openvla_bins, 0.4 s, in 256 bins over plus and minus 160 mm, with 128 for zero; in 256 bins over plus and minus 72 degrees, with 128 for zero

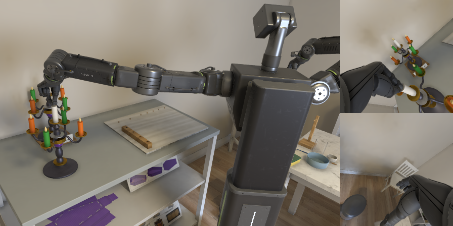R 680 -214 1468, -9 91 42, 1 -42 91, 81, tips 13 -10 103, 18 89 104, 3 90 105, -11 90 102, -24 88 86. L -441 -41 993, -9 91 42, 71 35 -61, 0, tips 10 -35 104, 18 -35 103, 5 -44 104, -8 -36 47, -18 -35 43. Base. Camera 1543, 9 -91 -42

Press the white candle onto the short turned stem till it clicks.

128 128 128 128 128 128 255 128 128 128 128 128 128 128 128 128 128 128 128 128 128 128 128 128 127 128 128 128 0 128 128 128 128 128 128 128 129 128 128 128 128 128 128 128 128 128 128
